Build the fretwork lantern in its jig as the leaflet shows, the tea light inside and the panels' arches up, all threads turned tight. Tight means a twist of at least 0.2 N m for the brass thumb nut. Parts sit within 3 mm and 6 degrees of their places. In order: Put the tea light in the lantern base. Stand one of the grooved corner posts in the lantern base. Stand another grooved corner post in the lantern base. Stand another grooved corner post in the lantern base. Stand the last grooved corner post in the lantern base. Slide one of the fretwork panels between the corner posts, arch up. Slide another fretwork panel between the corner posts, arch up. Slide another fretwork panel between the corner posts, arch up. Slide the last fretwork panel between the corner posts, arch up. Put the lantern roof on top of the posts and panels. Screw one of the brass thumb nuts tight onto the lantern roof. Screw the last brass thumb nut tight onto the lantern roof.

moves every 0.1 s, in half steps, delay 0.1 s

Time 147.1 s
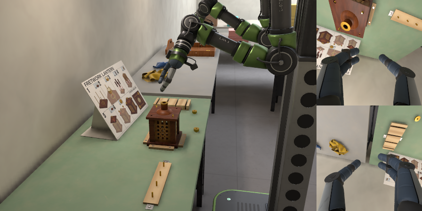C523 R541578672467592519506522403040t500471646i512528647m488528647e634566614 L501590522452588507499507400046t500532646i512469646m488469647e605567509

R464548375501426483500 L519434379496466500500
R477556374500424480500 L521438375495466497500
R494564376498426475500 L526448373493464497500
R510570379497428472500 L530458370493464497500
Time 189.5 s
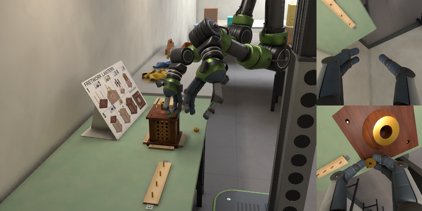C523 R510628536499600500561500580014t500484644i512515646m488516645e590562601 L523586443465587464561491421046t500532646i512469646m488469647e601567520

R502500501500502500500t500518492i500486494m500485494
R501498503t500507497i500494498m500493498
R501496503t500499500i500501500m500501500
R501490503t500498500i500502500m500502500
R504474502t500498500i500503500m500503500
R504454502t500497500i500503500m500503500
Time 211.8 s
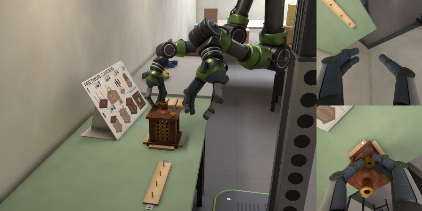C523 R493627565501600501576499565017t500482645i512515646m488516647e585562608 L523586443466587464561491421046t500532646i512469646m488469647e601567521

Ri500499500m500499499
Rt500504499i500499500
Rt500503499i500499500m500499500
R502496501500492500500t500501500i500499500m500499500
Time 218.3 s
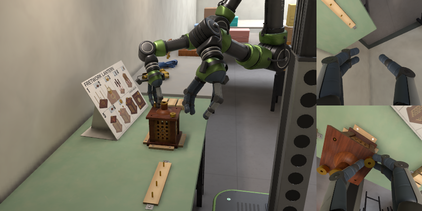C523 R493628565504600497471504596017t500481645i512516646m488516646e567553607 L523586443466587464561491421046t500532646i512469646m488469647e601567521

R503496499507652508500m500499500
R500496500503646508500
R499496502498616508500
R497496501497574507500m500498500
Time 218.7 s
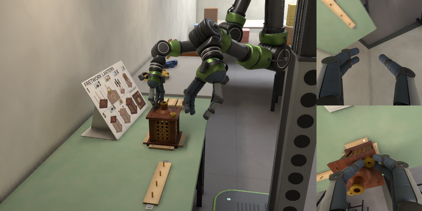C523 R493628565502600502553497585018t500481645i512516646m488515646e582561608 L523586443466587464561491421046t500532646i512469646m488469647e601567521

Rm500498499
hold
Rt500503499i500499500m500499499
hold
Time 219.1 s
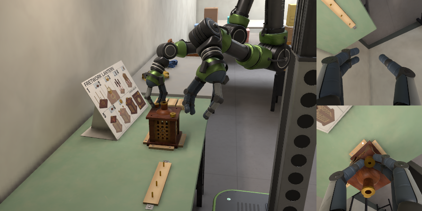C523 R493628564500600500577499564018t500481645i512517646m488516646e586563608 L523586443466587464561491421046t500532646i512469646m488469647e601567521

hold
R501496503500492500500t500501500i500499500m500499500
R501496503500478500500t500499500i500500499m500501500
R501492503500442500500t500498500i500502500m500502500
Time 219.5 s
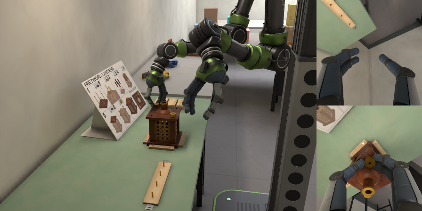C523 R493627564500600501576500565019t500481645i512518647m488517646e586563608 L523586443466587464561491421046t500532646i512469646m488469647e601567521

R502490501500406500500t500498500
R502490501496374498500
R500494500490356498500i500501500
R500498500486348498500
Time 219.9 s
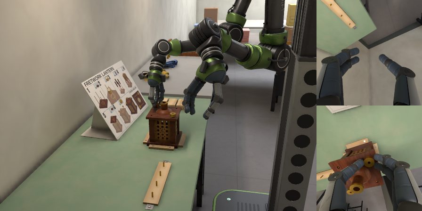C523 R493627565501600501533499594023t500479645i512519646m488518646e582561609 L523586443465587464561491421046t500532646i512469646m488469647e601567521

R502498501481346498500
R504496502487346500500
R504494500496346505500
R507494499503344508500
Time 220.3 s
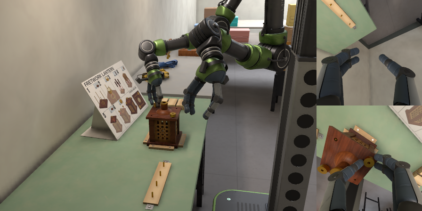C523 R493627565502600496450505586024t500478645i512520646m488518646e565552606 L523586443466587464561491421046t500532646i512469646m488469647e601567521

R507494499507344508500
R506492501506344505500
R505494503505346503500
R505494504503346499500
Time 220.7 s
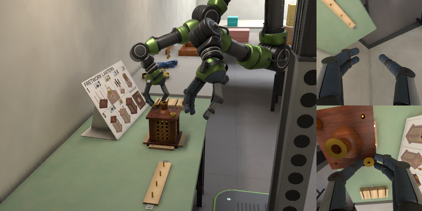C523 R493627565499600500401499516024t500478645i512520646m488518646e552539597 L523586443466587464561491421046t500532646i512469646m488469647e601567521

R505494504501346498500
R505494503501344498500
R505496503503344499500
R505496504503346499500
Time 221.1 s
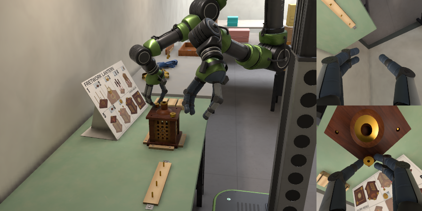C523 R493626565499600499432499427024t500478645i512520646m488518646e552535588 L523586443466587464561491421046t500532646i512469646m488469647e601567521

R505498504503346499500m500502500
R503498504502346501500i500501500
R503498504502344501500
R500498504502344501500
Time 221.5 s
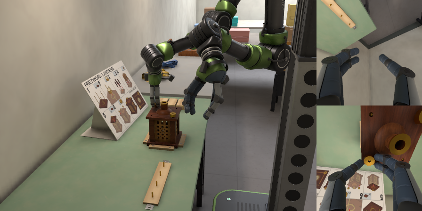C523 R493626565500600499501499400024t500478645i512520646m488520646e563545590 L523586443466587464561491421046t500532646i512469646m488469647e601567521

R501498503502344501500t500499500m500501500
R503498504502346501500
R502498501501346503500
R502500501501350503500
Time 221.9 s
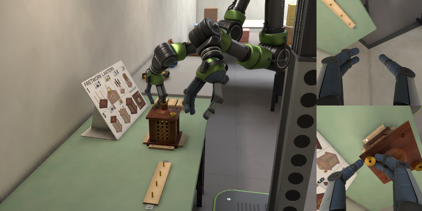C523 R493626565502600500578499437025t500478645i512521646m488520646e577557597 L523586443466587464561491421046t500532646i512469646m488469647e601567521

R502504501498356504500
R499504502498386504500
R497502501498428504500
hold
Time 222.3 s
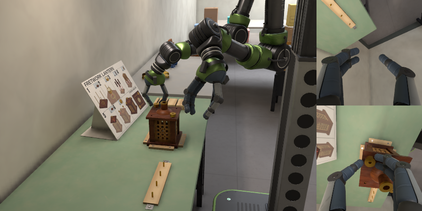C523 R493627565501600501600499507026t500478645i512521646m488521646e586562605 L523586443465587464561491421046t500532646i512469646m488469647e601567521

hold
hold
hold
R504500502500502500500t500504500i500497500m500497500
R503500504500506500500i500496500m500496500
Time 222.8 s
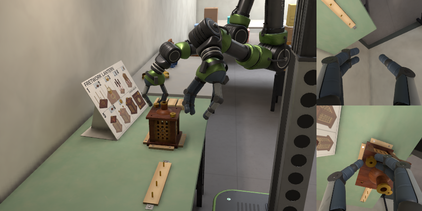C523 R492627565500600501599500516026t500478645i512521646m488521646e587562606 L523586443466587464561491421046t500532646i512469646m488469647e601567521

R504500502500510500500t500504500i500496500m500496500
R502498501499520502500t500501500i500499500m500499500
R504500502500554500500t500503499i500498499m500497499
R505500504500594500500
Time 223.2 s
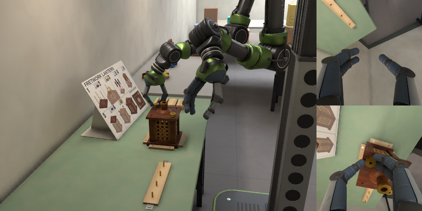C523 R493627565500600501599500511020t500482645i512518646m488519647e587562606 L523586443465587464561491421046t500532646i512469646m488469647e601567521

R505500504500626500500t500504499i500497499m500496499
R505500504501644503500
R503498504501652503500
R503498504501654503500t500503499i500499500m500499500
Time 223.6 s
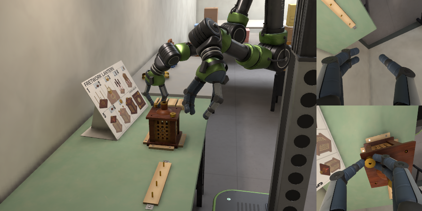C523 R493628565501600500588499453017t500482645i512516646m488518646e582559601 L523586443466587464561491421046t500532646i512469646m488469647e601567520

R503498504501654503500t500504499m500498500
R503498504502654501500i500498500
R504498502502656501500m500497499
R504498502500656500500i500497499m500496499
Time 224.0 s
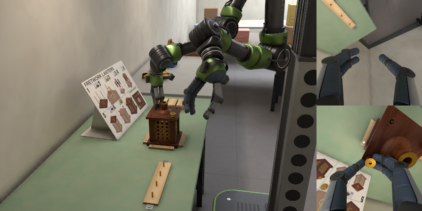C523 R493628565499600499521499402017t500483645i512517646m488518647e569550592 L523586443465587464561491421046t500532646i512469646m488469647e601567521

R504498502500656500500
R504498502498656499500m500497499
R504498502498656499500
R504498502498656499500
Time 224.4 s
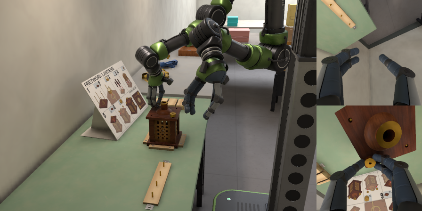C523 R494628565498600500430499428017t500483645i512516646m488517646e551534588 L523586443465587464561491421046t500532646i512469646m488469647e601567521

R503498504496656498500
R503498504494656495500
R501500503491656491500
R501500503488656488500
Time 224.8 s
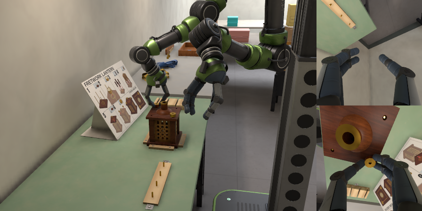C523 R494628565498600501400498496017t500483645i512516646m488517646e550535594 L523586443466587464561491421046t500532646i512469646m488469647e601567521

R501502503489658486500
R501502503490658484500
R501502503496658489500
R502500501504656495500
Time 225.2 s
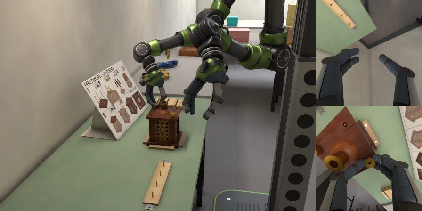C523 R493628564504600496433506574017t500482645i512516645m488516646e559547604 L523586443466587464561491421046t500532646i512469646m488469647e601567521

R502498501511656501500t500505498i500499500m500499500
R503498499512656503500
R502498501508652506500
R502498501506646507500
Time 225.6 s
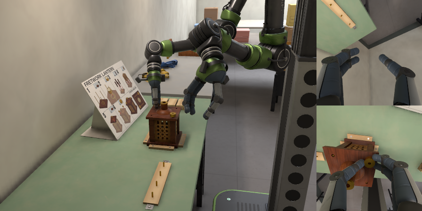C523 R493628565503600500525499597017t500482645i512515646m488516646e579560608 L523586443466587464561491421046t500532646i512469646m488469647e601567521

R502496501501618507500
R500496500499574506500
hold
hold
